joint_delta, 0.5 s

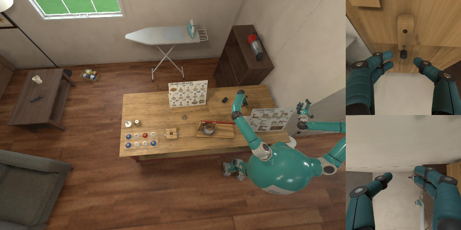R joints 141 49 -108 127 35 -96 -59, 532 -81 1267, 99 -15 0, 0 -2 -100, 43, tips 0 -31 146, 12 29 147, -12 29 147. L joints 88 66 -83 61 -48 63 23, 617 293 958, 19 -52 -83, 94 35 0, 39, tips 0 29 146, 12 -28 147, -12 -27 147. Torso joints 472. Base. Camera -381 872 2351, 41 10 -91, 26 -96 1

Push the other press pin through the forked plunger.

R507503503502502497497501t500500500i500500500m500500500 L486475500499491468505481t500489500i500510500m500510500 T499
